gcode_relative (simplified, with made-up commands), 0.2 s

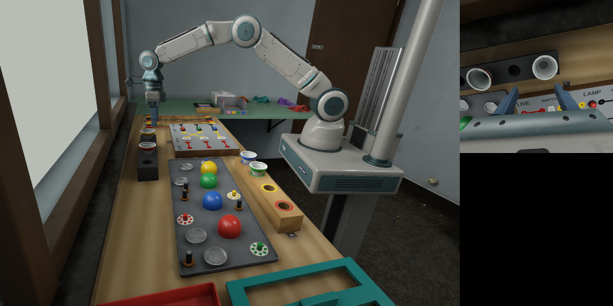R 695 -137 131, -1 0 -100, 9 -100 0, 70. Camera 525 828 408, -13 -91 -39, -99 11 8

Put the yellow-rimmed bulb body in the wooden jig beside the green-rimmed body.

G91 G1 X21.8 Y-12.5 Z-9.3
